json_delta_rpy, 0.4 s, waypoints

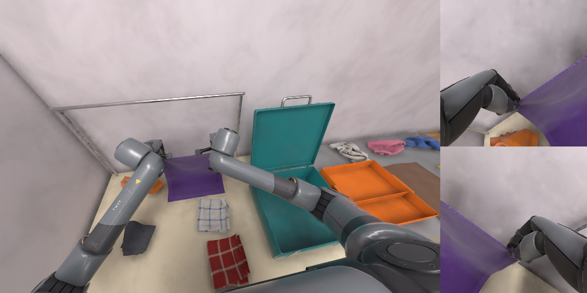R 580 -72 199, 14 0 -99, 99 1 14, 0, tips 15 40 124, 24 52 125, 6 52 126, -13 48 121. L 578 162 199, 15 0 -99, -99 0 -15, 0, tips 16 -39 125, 24 -52 125, 6 -51 125, -13 -48 121. Base. Head -10 45. Camera 130 -14 681, 70 -12 -71, -17 -98 0

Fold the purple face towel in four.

{"right": {"position": {"x": 29.3, "y": -0.1, "z": -30.2}, "rotation": {"roll": 0.5, "pitch": -1.6, "yaw": 0.0}, "thumb": {"thumb_x": 4.4, "thumb_y": 21.4, "thumb_z": -8.3}, "index": {"index_x": -0.9, "index_y": -10.6, "index_z": -4.5}, "middle": {"middle_x": 0.0, "middle_y": -8.8, "middle_z": -4.4}, "ring": {"ring_x": 0.5, "ring_y": 0.0, "ring_z": 0.0}}, "left": {"position": {"x": 29.0, "y": -0.6, "z": -30.3}, "rotation": {"roll": 0.0, "pitch": -1.7, "yaw": 0.0}, "thumb": {"thumb_x": 3.0, "thumb_y": -23.0, "thumb_z": -8.6}, "index": {"index_x": -1.0, "index_y": 14.5, "index_z": -5.2}, "middle": {"middle_x": 0.0, "middle_y": 6.8, "middle_z": -3.1}, "ring": {"ring_x": -0.5, "ring_y": -0.6, "ring_z": 0.0}}, "base": {"forward": -0.1, "left": 0.0, "turn_left": 0.0}}
